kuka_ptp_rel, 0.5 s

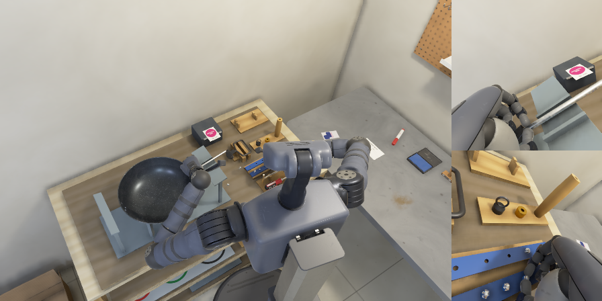R joints 60 45 -93 106 25 -81 107, 515 -229 26, 0 0 -100, 84 -54 0, 0, tips 17 35 107, 19 55 108, 6 43 74, -10 40 66, -22 39 59. L joints 15 37 -30 135 6 -85 64, 486 173 186, 30 -19 -94, -94 -25 -25, 0, tips 18 -36 107, 19 -53 108, 6 -44 65, -10 -42 57, -23 -46 100. Torso joints 729. Base. Camera -417 386 1478, 58 -22 -78, -33 -94 2

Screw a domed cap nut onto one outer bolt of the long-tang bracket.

R: GRIP(0.3)
R: SET_thumb({thumb_x 0.8, thumb_y 2.1, thumb_z -1.7})
R: SET_index({index_x 0.0, index_y -2.3, index_z -1.6})
R: SET_middle({middle_x 0.2, middle_y -0.2, middle_z -5.0})
R: SET_ring({ring_x 0.1, ring_y 0.0, ring_z -5.8})
R: SET_little({little_x 1.0, little_y 0.1, little_z -3.1})
L: GRIP(0.3)
